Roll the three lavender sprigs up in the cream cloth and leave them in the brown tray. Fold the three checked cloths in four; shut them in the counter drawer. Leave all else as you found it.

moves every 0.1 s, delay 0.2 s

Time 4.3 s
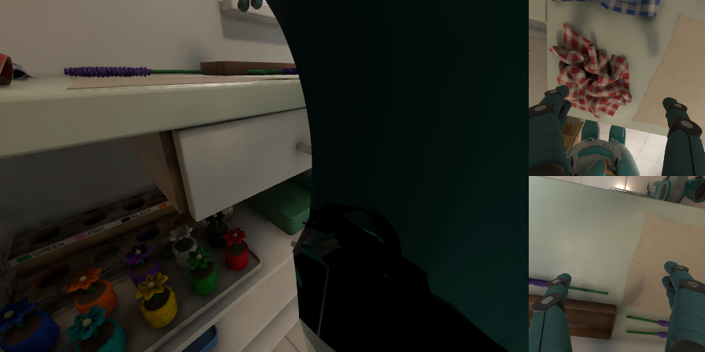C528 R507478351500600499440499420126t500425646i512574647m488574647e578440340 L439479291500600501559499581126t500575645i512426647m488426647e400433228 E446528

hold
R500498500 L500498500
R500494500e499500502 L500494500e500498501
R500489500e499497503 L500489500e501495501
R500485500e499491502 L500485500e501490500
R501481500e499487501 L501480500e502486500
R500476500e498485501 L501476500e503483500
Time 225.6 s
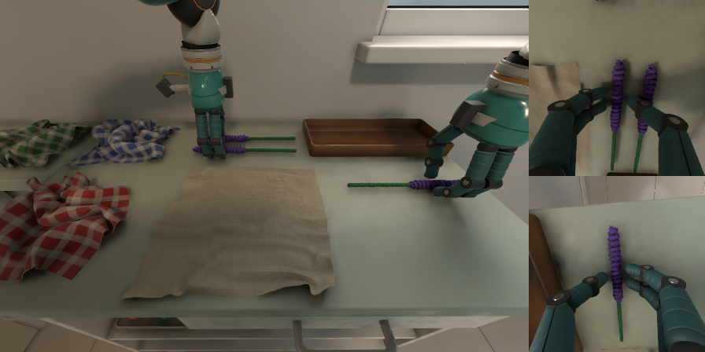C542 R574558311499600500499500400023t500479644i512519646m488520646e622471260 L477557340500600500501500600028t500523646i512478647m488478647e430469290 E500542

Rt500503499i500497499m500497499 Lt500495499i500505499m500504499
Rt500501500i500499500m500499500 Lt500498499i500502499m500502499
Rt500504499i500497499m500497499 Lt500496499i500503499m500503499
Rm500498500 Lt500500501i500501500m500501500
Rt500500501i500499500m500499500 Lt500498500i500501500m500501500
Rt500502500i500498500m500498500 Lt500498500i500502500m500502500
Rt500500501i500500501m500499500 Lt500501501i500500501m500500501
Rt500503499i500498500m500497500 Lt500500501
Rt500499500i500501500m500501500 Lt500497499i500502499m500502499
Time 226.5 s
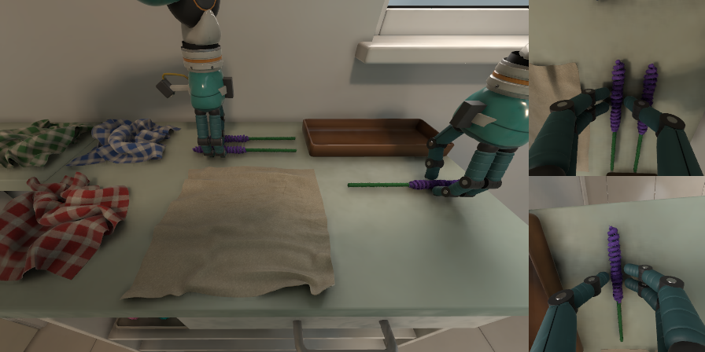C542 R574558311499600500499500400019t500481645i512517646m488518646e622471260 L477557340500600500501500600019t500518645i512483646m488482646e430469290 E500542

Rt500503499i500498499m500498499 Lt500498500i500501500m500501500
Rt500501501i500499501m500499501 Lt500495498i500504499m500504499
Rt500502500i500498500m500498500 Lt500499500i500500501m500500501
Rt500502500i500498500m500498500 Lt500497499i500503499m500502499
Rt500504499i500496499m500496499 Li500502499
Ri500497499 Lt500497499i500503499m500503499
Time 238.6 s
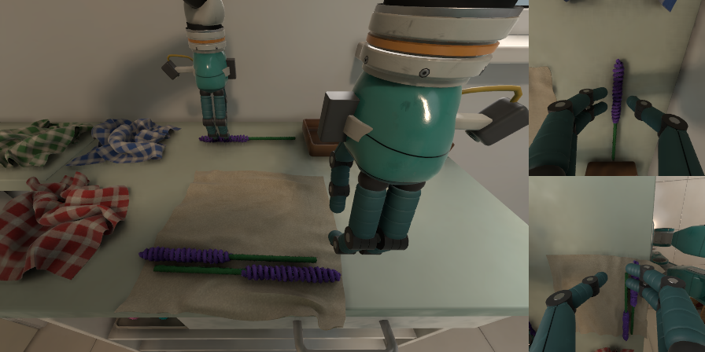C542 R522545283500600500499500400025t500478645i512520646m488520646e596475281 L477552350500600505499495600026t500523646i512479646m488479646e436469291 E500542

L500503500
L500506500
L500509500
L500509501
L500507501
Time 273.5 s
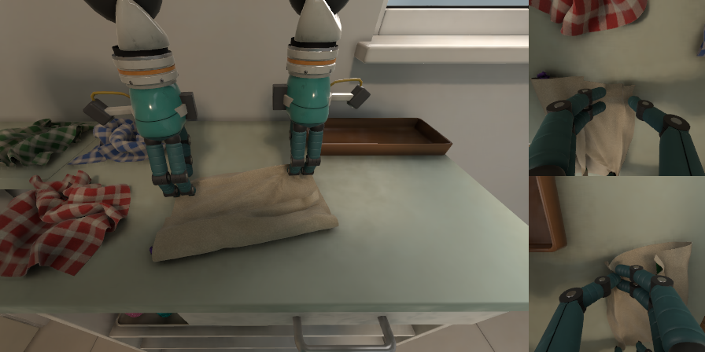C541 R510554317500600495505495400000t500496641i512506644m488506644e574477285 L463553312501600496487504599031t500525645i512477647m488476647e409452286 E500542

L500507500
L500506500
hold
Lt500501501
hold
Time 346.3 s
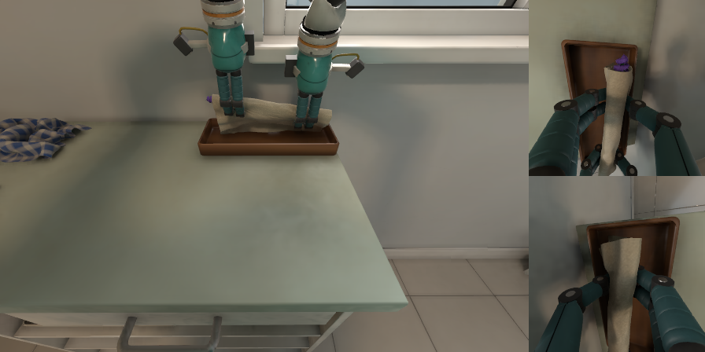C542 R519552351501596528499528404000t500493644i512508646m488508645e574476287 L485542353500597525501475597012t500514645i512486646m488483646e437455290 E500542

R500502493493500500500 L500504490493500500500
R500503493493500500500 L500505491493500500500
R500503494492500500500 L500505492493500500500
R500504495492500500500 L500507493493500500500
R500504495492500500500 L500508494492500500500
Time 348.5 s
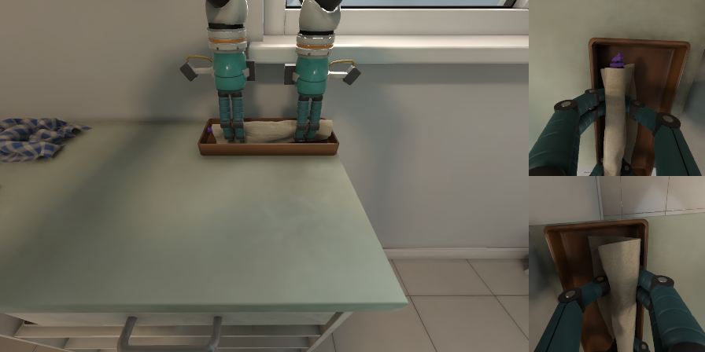C542 R519556345500600499499499400000t500493644i512508646m488509646e564480288 L485553345501600499501501600010t500513644i512486646m488485645e443468290 E500542

hold
hold
hold
hold
hold
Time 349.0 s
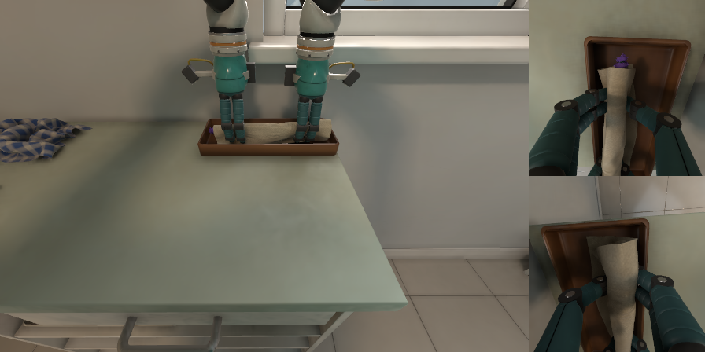C542 R519557345500600498499498400000t500493644i512508646m488509646e564481288 L485554346501600499501501600012t500514644i512487646m488484646e444469290 E500542

hold
R500499501t500502500i500499500 L500503499t500496499
Rt500498501i500502500m500501500 L500504500t500499500i500499500m500503499
R499499502501500500500t500493502i500506501m500504501 L500504501t500503501i500496501m500499500
R499499502502500500500t500492502m500505501 L500503501t500506501i500494501m500497500
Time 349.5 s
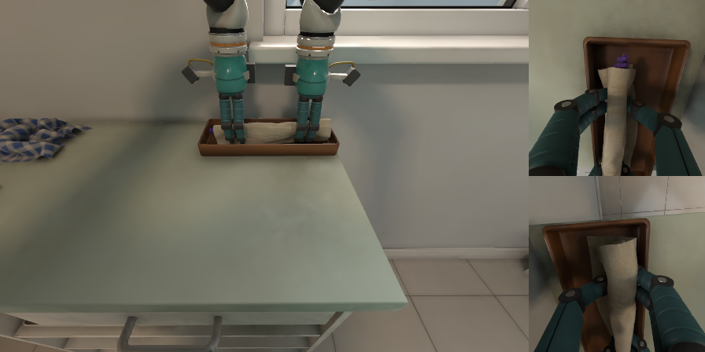C542 R519557345500600498499498400000t500493644i512508646m488509646e564481288 L485554346501600499501501600013t500515645i512487646m488483646e444469290 E500542

R500499502t500489501i500508501m500507501 L500503502501501501500t500508501i500493501m500497500
R501499502502500499500t500493500i500504500 L500502502t500508501i500495500m500496500
R500499502t500492500i500506500m500506500 L500501503501500500500t500508501i500496500
R500500502502500500500t500497500m500503500 L500500503t500506500i500496500m500496500
R500500502502500500500t500496500i500506500m500505500 L500499502501500500500t500503500
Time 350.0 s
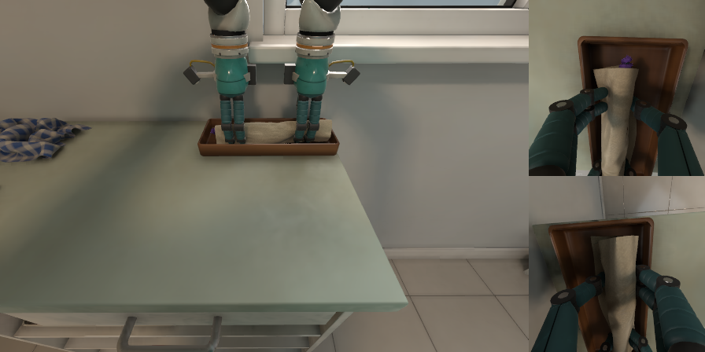C542 R519556346500600502499502400017t500482646i512516647m488517647e564480288 L485555347500600499502501600026t500522646i512479647m488479647e445470290 E500542

R501500502502500500500 L500499502502500500500t500502500i500496500m500496500
R500499503502500500500t500495500i500506500m500506500 L500499503503500500500t500501500i500497500m500497500
R500499503503500500500t500497500i500504500m500503500 L500500503503500500500t500503500i500496500m500496500
R500499503503500500500t500494500i500506500m500506500 L500500502503500500500i500496500m500496500
R501499503503500500500t500497500i500503500m500503500 L500499502503500500500t500503500
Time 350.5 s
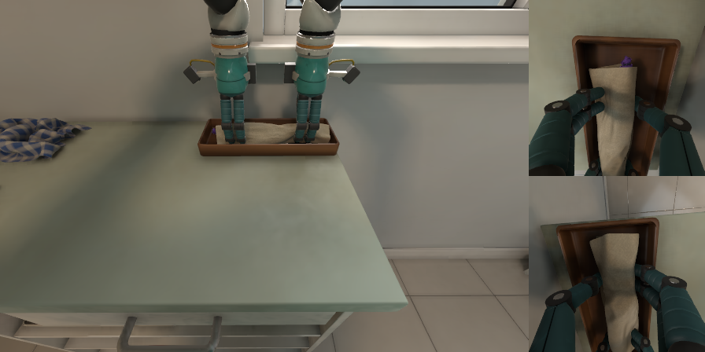C542 R519556347500600505499505400030t500476646i512523647m488523647e565480288 L485555348500600503502497600035t500527646i512475647m488475647e445470290 E500542

R500500502t500494500i500506500m500506500 L500499502503500500500t500504500i500496500m500496500
R500500502501500500500 Lt500503500
R499500501501500500500 L500500500501500500500
hold
hold
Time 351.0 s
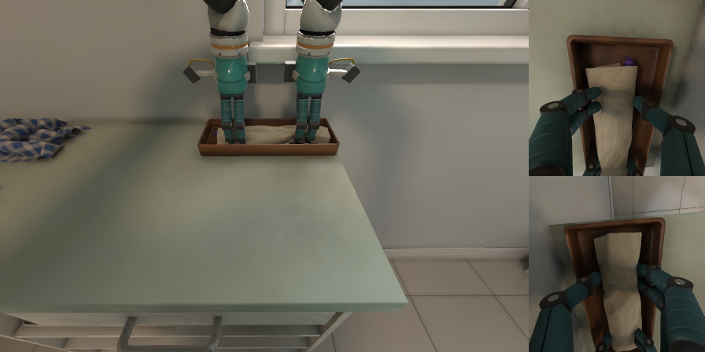C542 R519555349500600509499509400043t500469646i512530647m488529647e566480288 L485554350500600508501492600045t500532646i512470647m488470647e443468290 E500542

L500501500
Ri500501500m500501500
R500498499501500500500 L500498500501500500500
R500494499503500500500t500499500 L500494499502500500500
R501490499505500500500e511490501 L499490499503500500500
R501489499505500500500i500501500m500501500 L499489499504500500500t500501500i500499500m500499500
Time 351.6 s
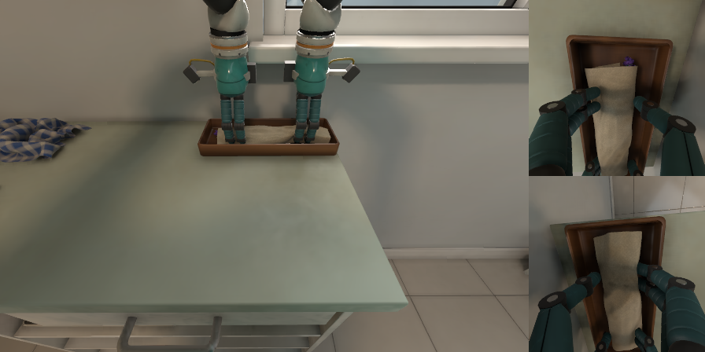C542 R519555349500599510499510401045t500468646i512531647m488531647e567479288 L485554350500600509501491600046t500532646i512469647m488469647e443467290 E500542

R500488499504500500500t500499500 L499488499504500500500
R500488498503500500500 L499488498503500500500
R500487496502500500500 L498487496503500500500
R502487494502500500500 L497487494
R503486490 L495486491502500500500
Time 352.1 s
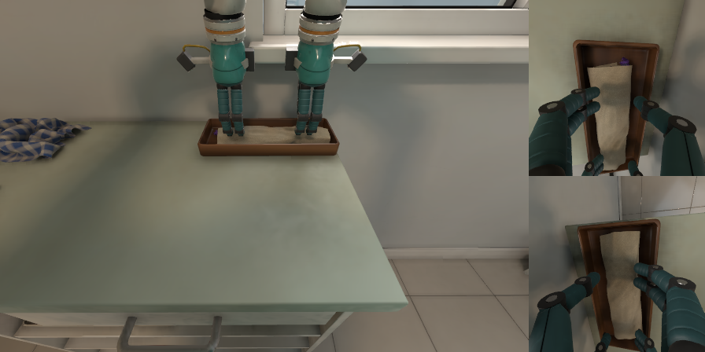C542 R519549348500598518499518402047t500467646i512532647m488532647e573475288 L485548349500599515501485599047t500533646i512468647m488469647e438460290 E500542

R504486487 L493486488502500500500
R504486485 L492486486
R504487485500500500500 L492487486501500500500
R504489488 L493490488501500500500
R504492490 L495492491e493486496
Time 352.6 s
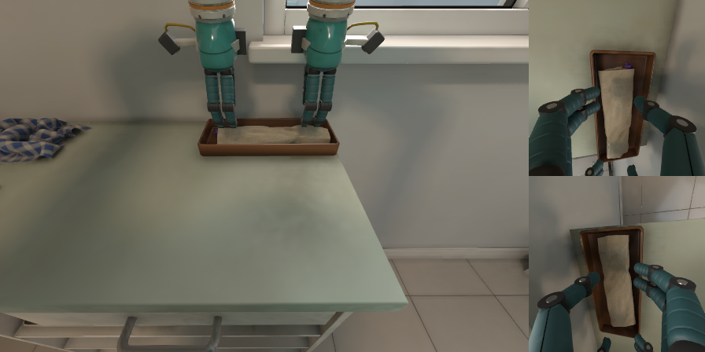C542 R521541342501598520499520402047t500467646i512532647m488532647e580470287 L482540344500598519502481598047t500533646i512468647m488468647e431450289 E500542

R502496494 L497496495
R501499498500500500500 L500498498500500500500
hold
hold
R498503505t500499500 L503503505499500500500i500499500m500499500
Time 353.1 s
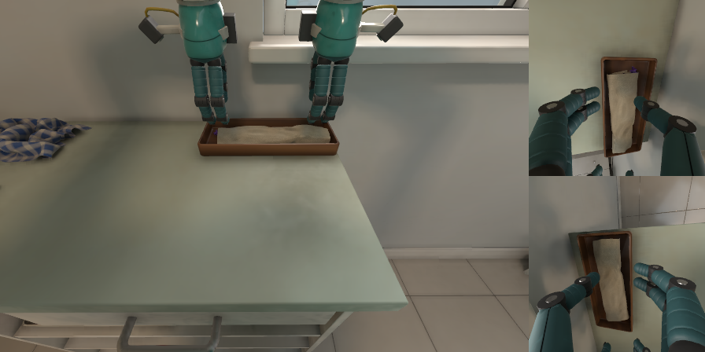C542 R522538338500598521499521402047t500467646i512532647m488532647e584467286 L480537340500598521502479598047t500533646i512468647m488468647e427445287 E500542

R497506509499500500500i500501500m500501500 L506506510498500500500t500501500
R496509513 L508509513497500500500
R496511516499500500500t500499500i500502500m500502500 L510510516497500500500t500502500i500499500m500499500
R496512516498500500500i500501500 L510512516496500500500t500501500m500499500
R496513515498500500500t500499500i500501500 L509513515496500500500t500501500i500498500m500498500
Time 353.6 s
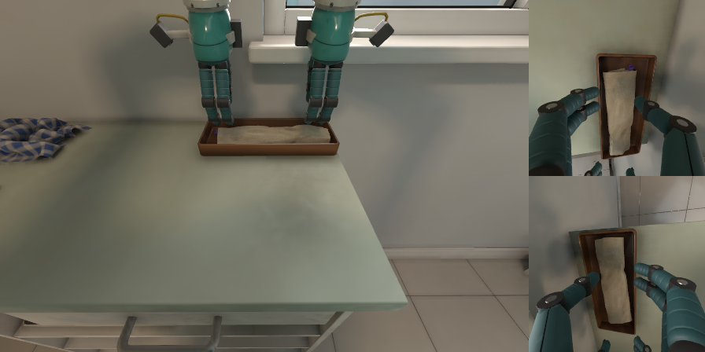C542 R521540342500598520499520402049t500466646i512532647m488532647e581469287 L482539343500598518501482598048t500533646i512468647m488468647e431449289 E500542

R497514512498500500500t500499500i500501500 L507514512497500500500t500501500
R498514508498500500500 L506514508497500500500m500499500
R499515505497500500500 L504514505497500500500
R500515503497500500500 L502515503498500500500
R500516501496500500500 L500517501498500500500
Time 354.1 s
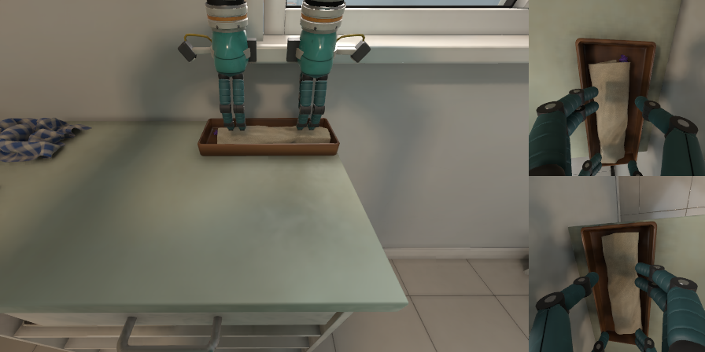C542 R519547348500599516499516401051t500465646i512533647m488533647e572474288 L486546350500599510501490599051t500535646i512466647m488466647e442461290 E500542

R500516501496500500500 L500515501498500500500
R500515501496500500500 L500514501498500500500
R500511501497500500500 L501510501
R500505500 L500506500
L500502500500500500500
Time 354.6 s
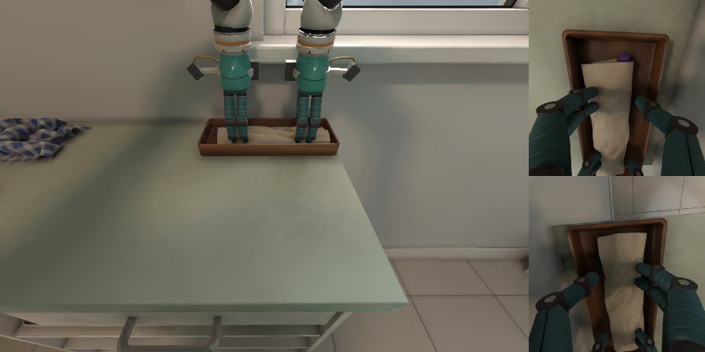C542 R519556349500600508499508400051t500465646i512534647m488533647e565480288 L486554351500600506501494600052t500535646i512466647m488466647e447470290 E500542

hold
hold
R500501500499500500500t500501500i500499500m500499500 Lt500499500i500501500m500501500
Rt500505499i500497499m500496499 L500500500499500500500t500495499i500504499m500503499
R500500499499500500500i500496499 L500500499t500496500i500504500m500503500
